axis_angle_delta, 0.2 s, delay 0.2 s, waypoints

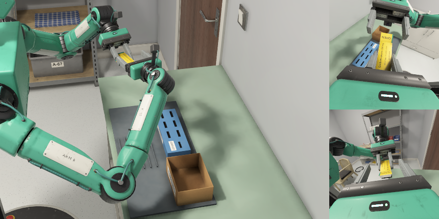R 518 86 359, -34 94 -8, 94 34 -1, 85. L 498 138 316, 29 -81 -52, -94 -34 0, 37. Base. Camera 352 -1312 1214, 16 77 -61, 98 -19 2

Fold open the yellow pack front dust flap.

right position: -0.5 0.1 -1.5; rotation: 0.02 -0.06 -1.00 5.6
left position: 0.0 0.0 0.0; rotation: 0.01 -0.27 -0.96 0.3; gripper: 3.0
base: 0.0 0.0 0.0
